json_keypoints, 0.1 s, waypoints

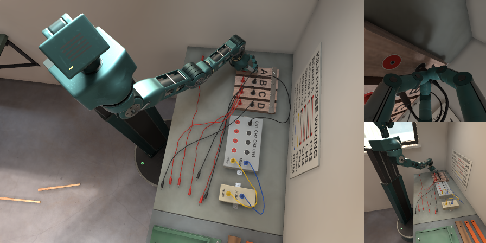R 200 613 56, 49 46 -74, 53 51 67, 0, tips 0 -2 149, 10 6 151, -11 6 151. Base. Camera 550 -42 1247, -33 15 -93, 70 70 -14
{"arm": {"points": [141.8, 557.0, 144.2, 195.0, 607.4, 48.7, 205.8, 617.9, 62.4], "thumb": [0.0, -1.6, 148.6], "index": [10.0, 5.8, 150.7], "middle": [-10.6, 6.1, 150.6]}, "base": [0.0, 0.0, 0.000]}

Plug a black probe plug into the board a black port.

{"arm": {"points": [145.1, 550.2, 139.9, 190.4, 601.1, 38.9, 213.2, 621.3, 68.1], "thumb": [0.0, -1.2, 148.8], "index": [-24.8, -14.1, 117.8], "middle": [24.4, -13.9, 118.6]}}
